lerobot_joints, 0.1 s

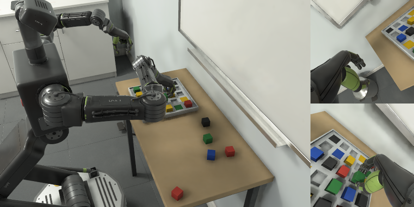R joints 85 21 -89 101 48 -87 86, 519 -20 828, 0 0 -100, 100 -9 0, 25, tips 15 25 124, 24 65 125, 6 65 125, -10 43 55, -22 42 51. L joints 97 82 -86 121 75 -68 37, 442 339 912, 0 0 -100, -100 9 0, 37, tips 15 -21 124, 23 -73 125, 6 -73 125, -10 -41 66, -21 -39 59. Torso joints 295. Base. Camera 45 -1077 1669, 30 74 -61, 92 -40 -3
{"right_j1.pos": 84.7, "right_j2.pos": 20.6, "right_j3.pos": -88.9, "right_j4.pos": 100.7, "right_j5.pos": 48.2, "right_j6.pos": -87.2, "right_j7.pos": 86.1, "right_grip.pos": 26, "right_thumb_x.pos": 15.0, "right_thumb_y.pos": 25.0, "right_thumb_z.pos": 124.3, "right_index_x.pos": 23.5, "right_index_y.pos": 64.7, "right_index_z.pos": 125.4, "right_middle_x.pos": 5.8, "right_middle_y.pos": 64.7, "right_middle_z.pos": 125.3, "right_ring_x.pos": -9.8, "right_ring_y.pos": 43.3, "right_ring_z.pos": 55.4, "right_little_x.pos": -21.9, "right_little_y.pos": 42.1, "right_little_z.pos": 50.6, "left_j1.pos": 96.6, "left_j2.pos": 82.3, "left_j3.pos": -85.7, "left_j4.pos": 121.2, "left_j5.pos": 75.1, "left_j6.pos": -68.1, "left_j7.pos": 36.7, "left_grip.pos": 39, "left_thumb_x.pos": 15.0, "left_thumb_y.pos": -20.7, "left_thumb_z.pos": 124.1, "left_index_x.pos": 23.4, "left_index_y.pos": -72.8, "left_index_z.pos": 125.0, "left_middle_x.pos": 6.2, "left_middle_y.pos": -72.8, "left_middle_z.pos": 125.4, "left_ring_x.pos": -9.8, "left_ring_y.pos": -40.6, "left_ring_z.pos": 66.1, "left_little_x.pos": -21.4, "left_little_y.pos": -39.3, "left_little_z.pos": 59.1, "t1.pos": 295.0, "forward.pos": 0.0, "left.pos": 0.0, "turn_left.pos": 0.0}

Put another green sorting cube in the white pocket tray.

{"right_j1.pos": 83.9, "right_j2.pos": 20.9, "right_j3.pos": -89.2, "right_j4.pos": 100.3, "right_j5.pos": 47.0, "right_j6.pos": -86.0, "right_j7.pos": 86.2, "right_grip.pos": 10, "right_thumb_x.pos": 17.0, "right_thumb_y.pos": 46.0, "right_thumb_z.pos": 118.3, "right_index_x.pos": 21.9, "right_index_y.pos": 54.1, "right_index_z.pos": 122.4, "right_middle_x.pos": 5.9, "right_middle_y.pos": 55.1, "right_middle_z.pos": 121.5, "right_ring_x.pos": -10.0, "right_ring_y.pos": 42.7, "right_ring_z.pos": 55.7, "right_little_x.pos": -21.4, "right_little_y.pos": 41.6, "right_little_z.pos": 50.9, "left_j1.pos": 96.5, "left_j2.pos": 82.3, "left_j3.pos": -85.7, "left_j4.pos": 121.2, "left_j5.pos": 75.1, "left_j6.pos": -68.1, "left_j7.pos": 36.7, "left_grip.pos": 38, "left_thumb_x.pos": 15.2, "left_thumb_y.pos": -20.5, "left_thumb_z.pos": 124.1, "left_index_x.pos": 23.4, "left_index_y.pos": -72.5, "left_index_z.pos": 124.9, "left_middle_x.pos": 6.1, "left_middle_y.pos": -72.7, "left_middle_z.pos": 125.4, "left_ring_x.pos": -9.8, "left_ring_y.pos": -40.6, "left_ring_z.pos": 66.2, "left_little_x.pos": -21.3, "left_little_y.pos": -39.5, "left_little_z.pos": 59.1, "t1.pos": 295.0, "forward.pos": -0.2, "left.pos": -0.2, "turn_left.pos": 0.0}
